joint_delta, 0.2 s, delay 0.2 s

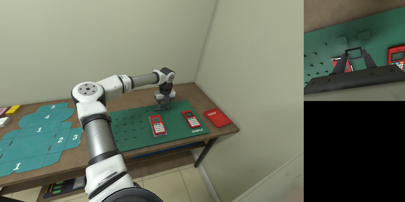R joints -12 103 97 92 77 83 112, 694 -307 66, 0 0 -100, -18 -98 0, 47. Torso joints 569. Base. Camera 247 -34 569, 69 -30 -66, -40 -92 0

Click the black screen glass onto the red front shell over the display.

R380514485665505477456498 B500500500
